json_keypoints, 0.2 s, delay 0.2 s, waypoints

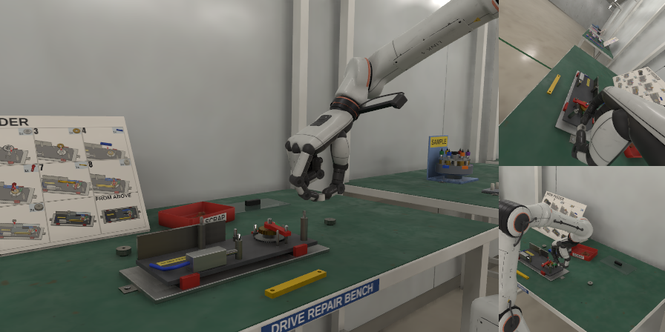R 436 319 92, 0 0 -100, -16 99 0, 3, tips 25 50 154, 25 84 156, 9 64 89, -14 60 80, -31 59 73. Camera -282 726 259, 94 -33 -12, -33 -94 0
{"arm": {"points": [436.0, 319.5, 211.9, 437.7, 307.7, 91.9, 434.0, 330.3, 91.8], "thumb": [24.6, 49.9, 153.8], "index": [25.4, 83.9, 155.9], "middle": [8.9, 64.3, 88.6], "ring": [-14.1, 60.4, 79.9], "little": [-31.1, 59.4, 72.5]}}

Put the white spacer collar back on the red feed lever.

{"arm": {"points": [425.6, 434.4, 201.9, 427.3, 425.3, 81.8, 424.0, 445.1, 81.9], "thumb": [25.7, 56.6, 151.3], "index": [26.5, 77.3, 153.1], "middle": [8.9, 64.3, 88.5], "ring": [-14.7, 60.2, 80.1], "little": [-30.2, 58.7, 72.4]}}
